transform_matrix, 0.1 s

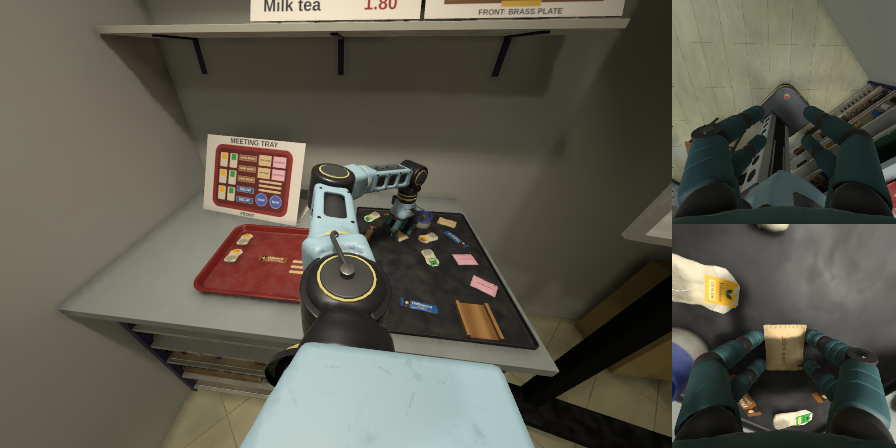R -85 -725 819, 0 0 -100, 79 62 0, 42, tips 19 -29 131, 19 29 131, -19 29 131, -19 -29 131. L 264 288 1070, 0 1 -100, 71 -70 0, 40, tips 19 28 131, 19 -28 131, -19 -28 131, -19 28 131. Base. Head -83 37. Camera 61 -88 1317, 10 -79 -60, -99 -12 0
right matrix: -0.617 0.787 -0.001 -0.085 0.787 0.617 -0.003 -0.725 -0.002 -0.002 -1.000 0.819; gripper: 0.042; thumb: 0.019 -0.029 0.131; index: 0.019 0.029 0.131; middle: -0.019 0.029 0.131; ring: -0.019 -0.029 0.131
left matrix: 0.699 0.715 0.003 0.264 0.715 -0.699 0.006 0.288 0.006 -0.002 -1.000 1.070; gripper: 0.040; thumb: 0.019 0.028 0.131; index: 0.019 -0.028 0.131; middle: -0.019 -0.028 0.131; ring: -0.019 0.028 0.131
base: 0.000 0.000 0.000
head: -1.450 0.643

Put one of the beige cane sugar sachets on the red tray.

right matrix: -0.617 0.787 -0.001 -0.085 0.787 0.617 -0.003 -0.725 -0.002 -0.002 -1.000 0.818; gripper: 0.036; thumb: 0.019 -0.024 0.131; index: 0.019 0.024 0.131; middle: -0.019 0.024 0.131; ring: -0.019 -0.024 0.131
left matrix: 0.699 0.715 0.002 0.264 0.715 -0.699 0.005 0.288 0.005 -0.002 -1.000 1.070; middle: -0.019 -0.028 0.132
